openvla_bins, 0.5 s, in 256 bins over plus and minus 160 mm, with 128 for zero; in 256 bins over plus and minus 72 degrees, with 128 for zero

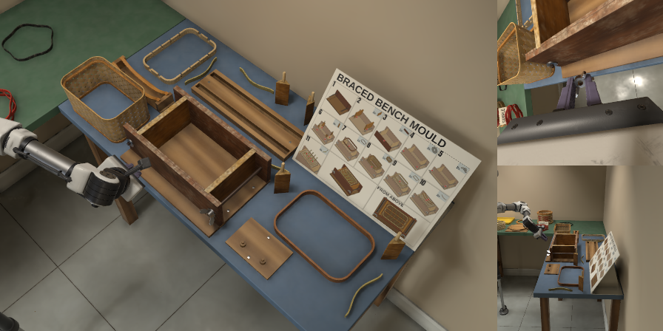R -305 16 1378, 9 -16 98, 69 72 5, 18. Base. Camera 1264, -1 -54 -84

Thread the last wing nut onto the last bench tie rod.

76 91 183 174 169 120 0 128 128 128
